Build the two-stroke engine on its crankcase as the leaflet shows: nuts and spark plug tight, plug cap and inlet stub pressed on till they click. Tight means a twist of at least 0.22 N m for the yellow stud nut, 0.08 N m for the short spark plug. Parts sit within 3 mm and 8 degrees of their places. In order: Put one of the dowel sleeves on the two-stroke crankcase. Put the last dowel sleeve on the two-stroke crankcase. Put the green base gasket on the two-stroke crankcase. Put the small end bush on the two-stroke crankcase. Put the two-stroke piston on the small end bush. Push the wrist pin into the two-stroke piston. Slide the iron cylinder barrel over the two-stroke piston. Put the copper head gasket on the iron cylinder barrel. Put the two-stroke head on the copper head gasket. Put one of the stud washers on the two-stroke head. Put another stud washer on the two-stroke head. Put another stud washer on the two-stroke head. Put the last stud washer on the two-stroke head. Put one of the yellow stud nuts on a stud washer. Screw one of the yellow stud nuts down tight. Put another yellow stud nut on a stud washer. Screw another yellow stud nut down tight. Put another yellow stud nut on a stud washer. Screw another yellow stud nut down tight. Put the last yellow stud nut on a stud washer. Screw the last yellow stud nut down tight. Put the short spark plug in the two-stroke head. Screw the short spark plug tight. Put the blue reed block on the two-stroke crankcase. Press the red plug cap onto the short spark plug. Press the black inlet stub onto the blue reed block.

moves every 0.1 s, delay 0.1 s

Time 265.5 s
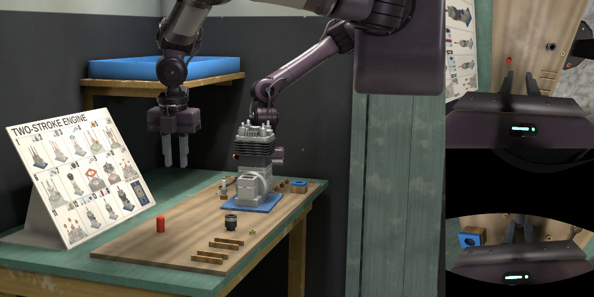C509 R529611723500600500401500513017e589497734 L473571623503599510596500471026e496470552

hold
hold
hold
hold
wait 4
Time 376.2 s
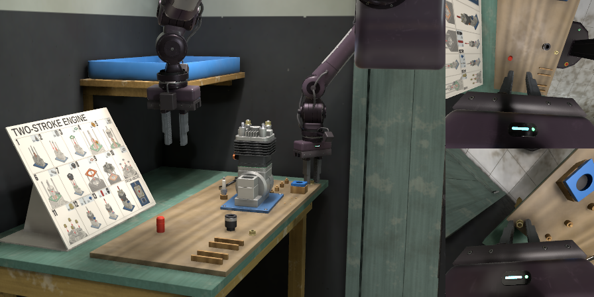C509 R568610751500600500413500451025e611480738 L473558623503599510596500471026e496456552

hold
hold
hold
hold
hold
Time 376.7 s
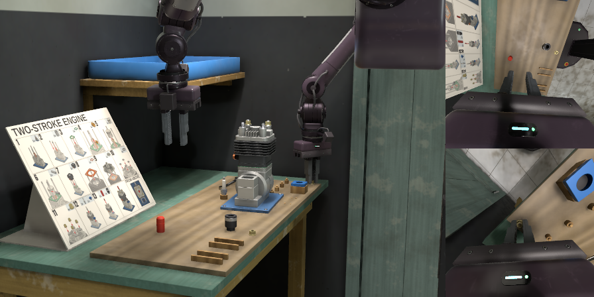C509 R568610751500600500413500451012e611480738 L473558623503599510596500471026e496456552

R500489498
R500479497500499501500
R496474493500496501500
R493472487500492500500 L501499498
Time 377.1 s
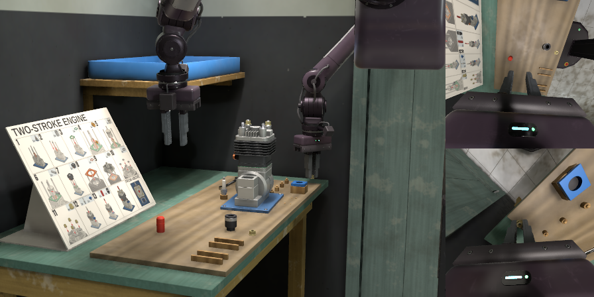C509 R568605751500600500413500451012e615478738 L473558623503599510596500471026e496456552

R487467478500487499500
R481462471500482500500
R479459467500479500500
R478458465500478499500
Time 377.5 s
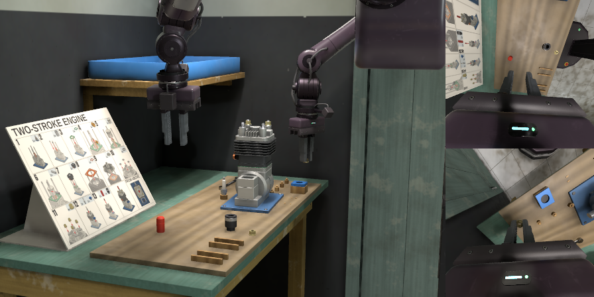C509 R560589741499600500427500432012e620474738 L473558623503599510596500471026e496456552

R478457464500478499500
R478457464500478500500
R478458465499478500500e480492503
R478458464499478499500e475490503
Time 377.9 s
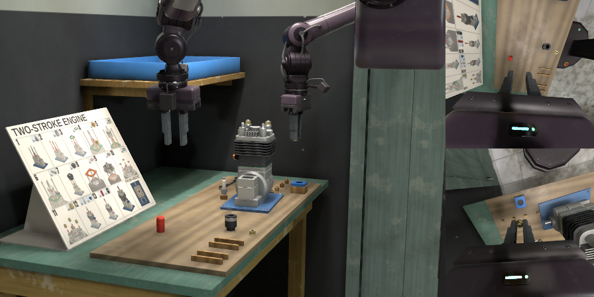C509 R552572727499600501450500413012e618471738 L473558623503599510596500471026e496456552

R478458464500478499500e471489501
R477460463500478500500e467485500
R476468461500478500500e459478497
R475478459500479500500e452470492
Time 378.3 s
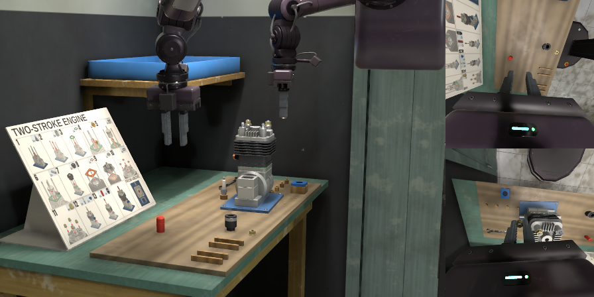C509 R540552710499600500487500401012e607466739 L473558623503599510596500471026e496457552

R475488460500481500500e452474489
R477495463500484500500e457485488
R482499470499487500500
R487501478499490500500
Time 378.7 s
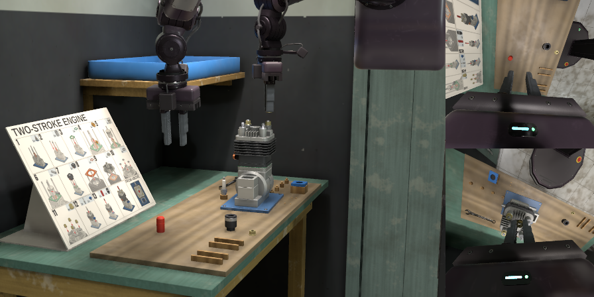C509 R529548693500600500515500401012e587456735 L473558622503599510596500471026e496457552

R493506488
R498511494500498501500
R500510498
R501506500500500500500
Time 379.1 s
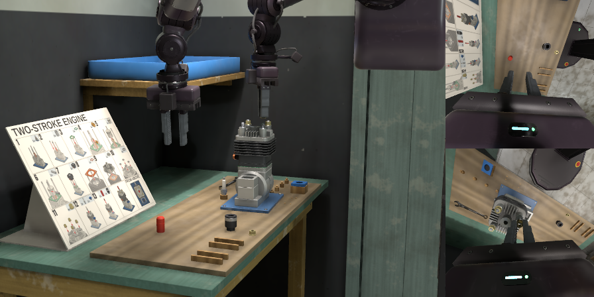C509 R526551688500600500522500402012e580456732 L473558623503599510596500471026e496457552

R501504500
R501503499
hold
hold
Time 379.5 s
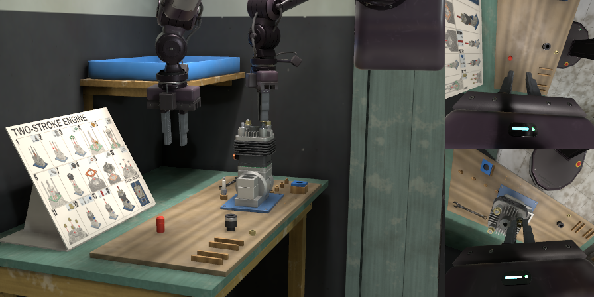C509 R526553688500600500522500402012e579457732 L473558623503599510596500471026e496457552

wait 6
R501499499
hold
hold
R501501499
R501504499
R501505499
R501505499
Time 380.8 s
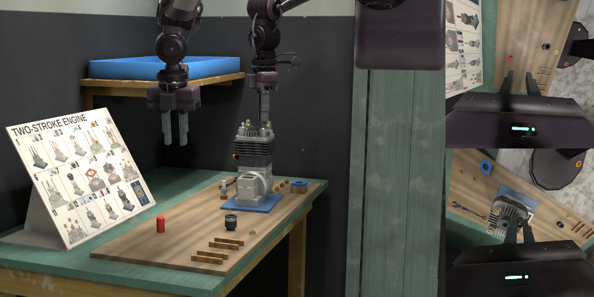C509 R526554688500600500522500402012e579458732 L473558623503599510596500471026e496457552

R501505499
R501504499
R501502499
hold
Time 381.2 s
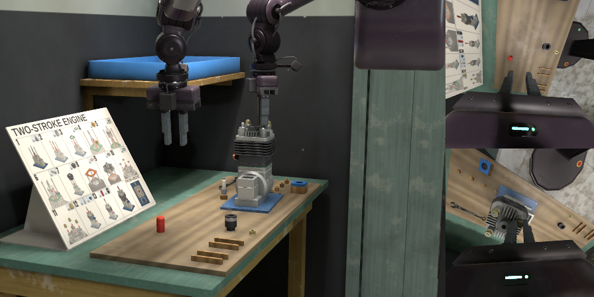C509 R526556688500600500522500402012e578459732 L473558623503599510596500471026e496457552

hold
hold
hold
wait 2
R501501499500520500500
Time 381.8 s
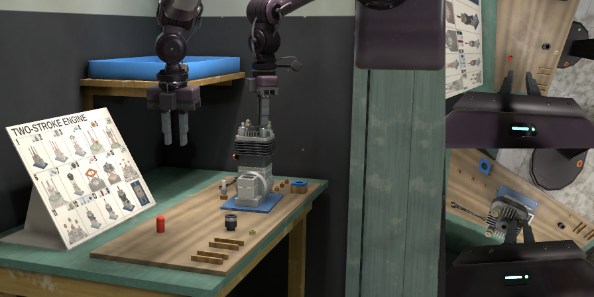C509 R526556688500600500522500402012e578459732 L473558623503599510596500471026e496457552

R501501499500541500500e497504499
R501501499500548500500
R501501499500549500500
R501500499500549500500
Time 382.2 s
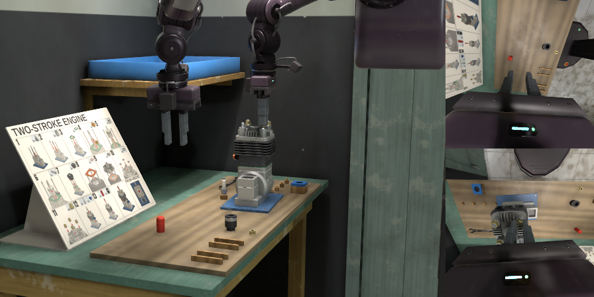C509 R526556688500600500465500406012e578460732 L473558623503599510596500471026e496456552

R501500499500548500500
R501500499500548500500e498504499
R501500499500549500500
R501500499500549500500e497495498
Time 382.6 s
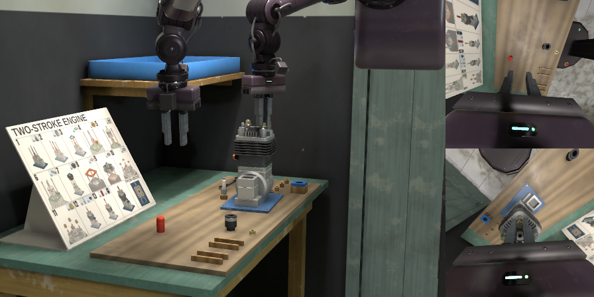C509 R526556688500600500411500455012e579463733 L473558623503599510596500471026e496457552

R501500499500548500500
R501500499500548500500
R501500499500548500500e496504498
R501500499500548500500e495495497
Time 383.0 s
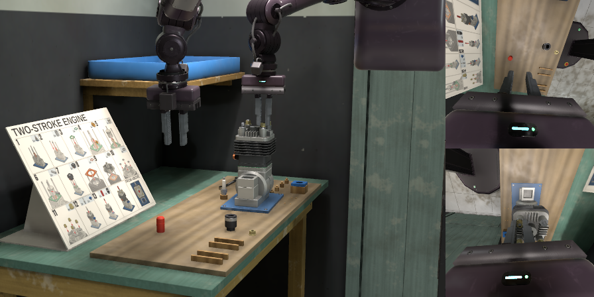C509 R526557688500600500404500528012e580463733 L473558623503599510596500471026e496457552

R501500499500548500500
R501500499500548500500e498501499
R501500499500544500510
R501499499500527500509
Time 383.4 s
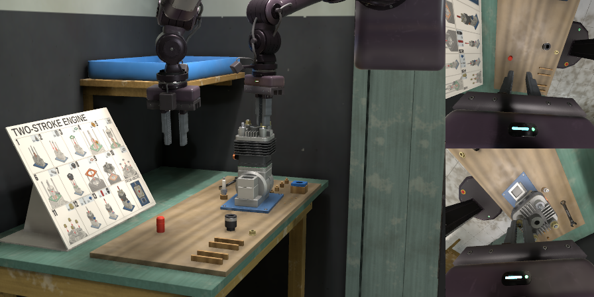C509 R526557688500600500447500585012e579462733 L473558623503599510596500471026e496457552

hold
R501499499500501500500
hold
hold
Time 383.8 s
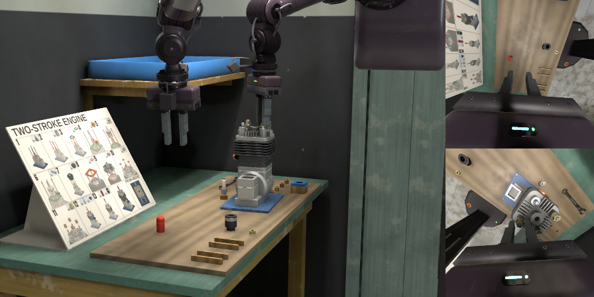C509 R526557688500600500461500592021e579463733 L473558623503599510596500471026e496457552

hold
R501500499500496500500
R501499499500492500500
R501499499500491500500
R501499499500488500500
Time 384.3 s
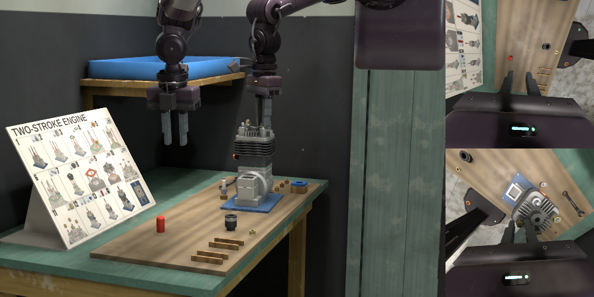C509 R526557688500600500456500590021e579462733 L473558623503599510596500471026e496457552

R500499499500474500500
R500499499500459500500
R501499499500452500500e495493497
R501499499500451500500
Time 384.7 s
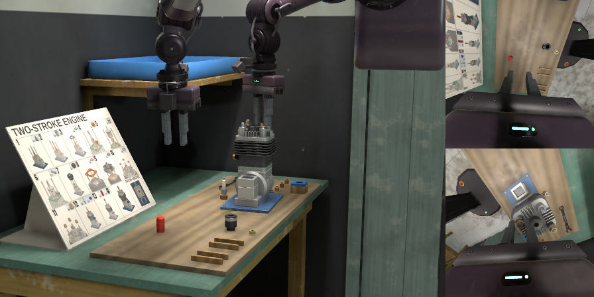C509 R526556688500600500424500565021e579462732 L473558623503599510596500471026e496457552

R501499499500451500500
R501499499500451500500e497494498
R501499500500451501500
R501499499500451501500
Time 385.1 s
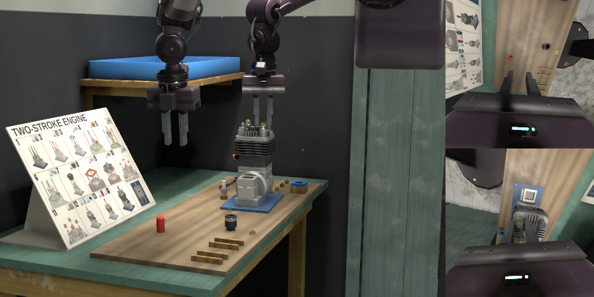C509 R526556688501600500400501495021e578459732 L473558623503599510596500471026e496457552

R501499499500451500500e496491497
R501500499500451500500
R501499499500451500500
R501499499500451500500
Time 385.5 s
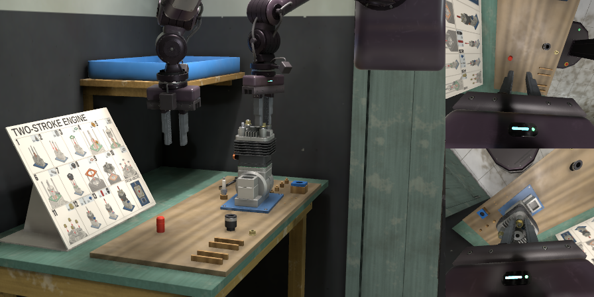C509 R526556688500600500431500428021e578456731 L473558623503599510596500471026e496457552

R501499500500451501500e496492496
R501500500500450501500
R501499499500451500500
R501499499500451500500e497503499
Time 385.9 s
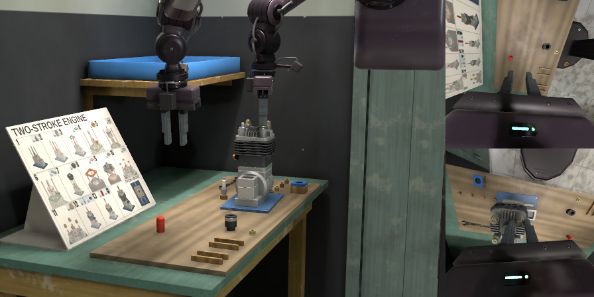C509 R526556688500600500500500400021e577452730 L473558623503599510596500471026e496457552

R501499499500451500500
R502500499500451500500
R501499499500450500500
R501499499500451500500e499503500
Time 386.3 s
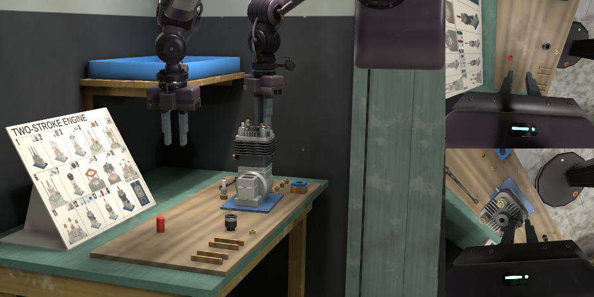C509 R526556688500600500569500428021e577452730 L473558623503599510596500471026e496456552

R501499499500451500500
R501500500500451500500
R501499500500451500500
R501499499500454500479
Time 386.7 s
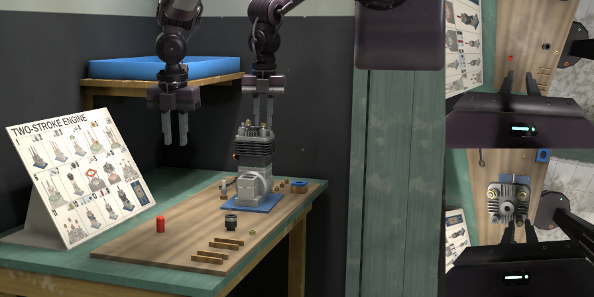C509 R526557688500600500600500496021e577452729 L473558623503599510596500471026e496457552

R501499499500472500500
R501499499500491500500
hold
R501499499500504500500
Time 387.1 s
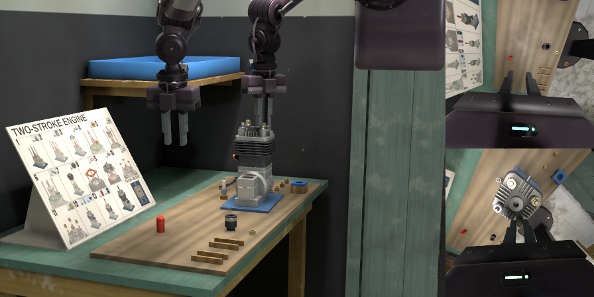C509 R526556688500600500592500539014e576450729 L473558623503599510596500471026e496457552

R501499499500522500500e497502499
R501499499500541500500
R501499499500549500500
R501499499500551500500
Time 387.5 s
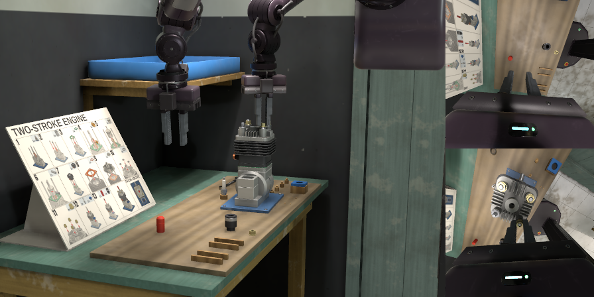C509 R526556688500600500600500507014e576451729 L473558623503599510596500471026e496457552

R501499499500551500500e499506501
R501499499500551500500
R501499499500551500500
R501499499500551500500
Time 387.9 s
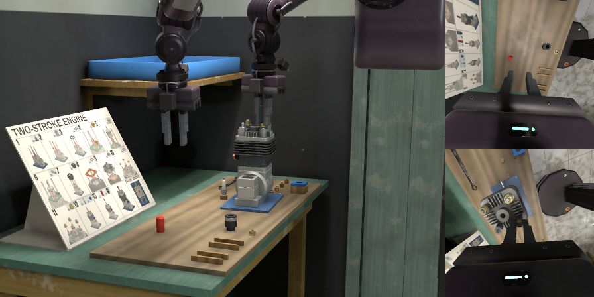C509 R526556688500600500575500434014e577455731 L473558623503599510596500471026e496456552

R501499499500550500500e499504500
R501499499500550500500
R501499499500551500500
R501499499500551500500
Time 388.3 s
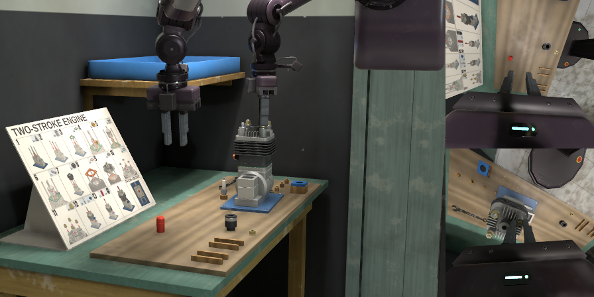C509 R526557688500600500507500400014e578457732 L473558623503599510596500471026e496457552

R501499499500551500500
R501499499500551500500e497504499
R501499499500551500500
R501499499500550500500
